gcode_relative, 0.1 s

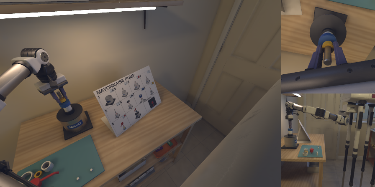R 830 34 234, 0 -1 -100, -39 92 -1, 27. Base. Camera 239 -49 641, 62 -44 -65, -58 -82 0

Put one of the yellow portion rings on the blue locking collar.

G91 G1 X0.1 Y0.1 Z-2.9 A0.0 B0.0 C0.0 S20.5
